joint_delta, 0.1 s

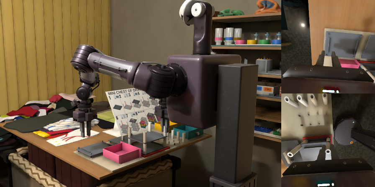R joints 111 38 -119 128 -68 3 87, 356 -133 112, 0 0 -100, -100 0 0, 15. L joints 109 29 -127 80 -66 20 -40, 566 216 116, 0 0 -100, 0 -100 0, 22. Torso joints 784. Base. Camera -620 990 554, 71 -69 -17, -70 -72 0

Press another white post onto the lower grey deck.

R499500499501501497501514 L501502501503500499501500 B500500500
